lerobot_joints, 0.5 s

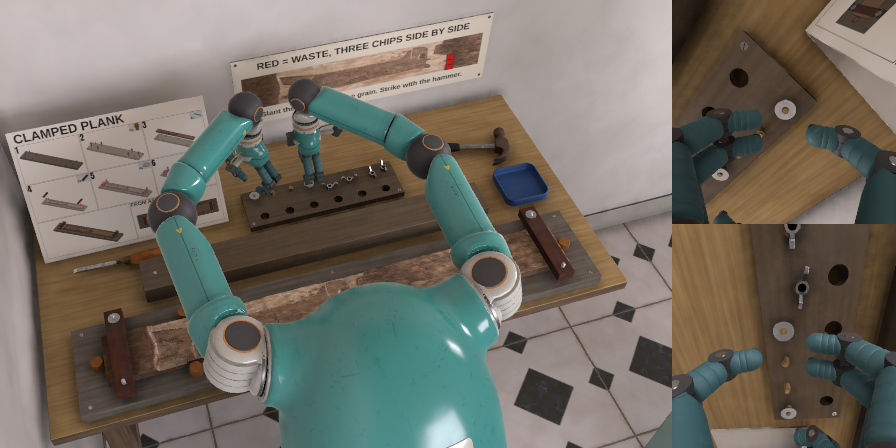R joints 121 33 -69 54 88 -97 -132, 641 -42 42, 0 -1 -100, -100 0 0, 34, tips 0 -26 130, 12 25 131, -12 25 131. L joints 119 41 -71 62 -89 96 87, 640 91 39, 0 1 -100, 77 64 0, 34, tips 0 26 129, 12 -25 130, -12 -24 130. Torso joints 332. Base. Camera -594 282 1376, 61 -19 -77, -30 -95 0
{"right_j1.pos": 120.7, "right_j2.pos": 32.6, "right_j3.pos": -69.4, "right_j4.pos": 54.1, "right_j5.pos": 88.3, "right_j6.pos": -96.8, "right_j7.pos": -131.9, "right_grip.pos": 27, "right_thumb_x.pos": 0.0, "right_thumb_y.pos": -26.0, "right_thumb_z.pos": 129.5, "right_index_x.pos": 11.5, "right_index_y.pos": 25.4, "right_index_z.pos": 131.0, "right_middle_x.pos": -11.5, "right_middle_y.pos": 24.8, "right_middle_z.pos": 131.0, "left_j1.pos": 119.0, "left_j2.pos": 40.8, "left_j3.pos": -70.9, "left_j4.pos": 61.6, "left_j5.pos": -89.5, "left_j6.pos": 95.7, "left_j7.pos": 87.1, "left_grip.pos": 27, "left_thumb_x.pos": 0.0, "left_thumb_y.pos": 26.3, "left_thumb_z.pos": 129.3, "left_index_x.pos": 11.5, "left_index_y.pos": -24.8, "left_index_z.pos": 130.5, "left_middle_x.pos": -11.5, "left_middle_y.pos": -24.5, "left_middle_z.pos": 130.3, "t1.pos": 331.9, "forward.pos": 0.0, "left.pos": 0.0, "turn_left.pos": 0.0}

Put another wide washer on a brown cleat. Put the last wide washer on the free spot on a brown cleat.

{"right_j1.pos": 119.2, "right_j2.pos": 32.9, "right_j3.pos": -69.5, "right_j4.pos": 55.3, "right_j5.pos": 87.7, "right_j6.pos": -95.7, "right_j7.pos": -131.5, "right_grip.pos": 27, "right_thumb_x.pos": 0.0, "right_thumb_y.pos": -25.8, "right_thumb_z.pos": 129.5, "right_index_x.pos": 11.5, "right_index_y.pos": 25.5, "right_index_z.pos": 131.0, "right_middle_x.pos": -11.5, "right_middle_y.pos": 24.9, "right_middle_z.pos": 130.9, "left_j1.pos": 118.0, "left_j2.pos": 40.5, "left_j3.pos": -71.2, "left_j4.pos": 61.5, "left_j5.pos": -90.0, "left_j6.pos": 94.7, "left_j7.pos": 86.9, "left_grip.pos": 27, "left_thumb_x.pos": 0.0, "left_thumb_y.pos": 26.2, "left_thumb_z.pos": 129.3, "left_index_x.pos": 11.5, "left_index_y.pos": -24.4, "left_index_z.pos": 130.5, "left_middle_x.pos": -11.5, "left_middle_y.pos": -24.2, "left_middle_z.pos": 130.4, "t1.pos": 332.0, "forward.pos": 0.0, "left.pos": 0.0, "turn_left.pos": 0.0}
